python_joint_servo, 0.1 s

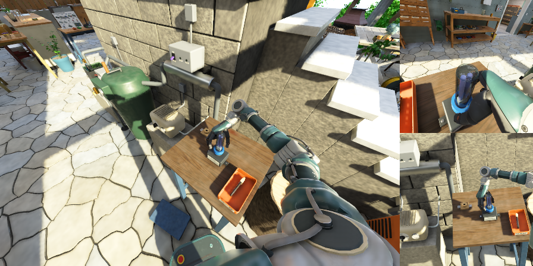R joints 43 45 -39 64 102 -96 -58, 491 -258 112, -46 16 -88, 29 96 2, 73, tips 15 2 124, 23 91 125, 6 90 125, -10 41 64, -22 40 57. Torso joints 769. Base. Camera 128 -30 688, 63 -21 -75, -32 -95 0
arm.servo_j([0.753, 0.794, -0.680, 1.116, 1.787, -1.675, -1.005])
arm.gripper.move(0.073)
arm.move_thumb(0.015, 0.002, 0.124)
arm.move_index(0.023, 0.091, 0.125)
arm.move_middle(0.006, 0.090, 0.125)
arm.move_ring(-0.010, 0.041, 0.064)
arm.move_little(-0.022, 0.040, 0.057)
torso.move(0.769)
base.move(0.000, 0.000, 0.000)

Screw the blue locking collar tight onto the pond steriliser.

arm.servo_j([0.767, 0.783, -0.690, 1.094, 1.784, -1.699, -1.015])
arm.move_thumb(0.015, 0.002, 0.125)
arm.move_middle(0.006, 0.091, 0.125)
arm.move_ring(-0.010, 0.041, 0.066)
arm.move_little(-0.021, 0.040, 0.059)
